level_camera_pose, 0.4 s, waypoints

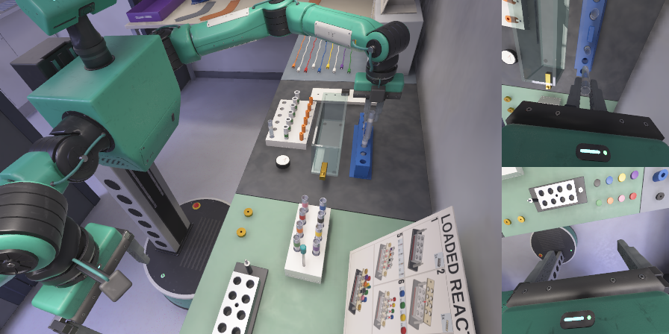R -268 427 149, 0 100 0, -28 0 -96, 110. L 257 537 632, 0 100 0, 96 0 -29, 15. Base. Camera 748, -11 74 67, 99 15 0
R433607287500600500472500404110 L564634408500600500596500471015 B500500500

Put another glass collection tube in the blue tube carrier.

L564650408500600500596500471011
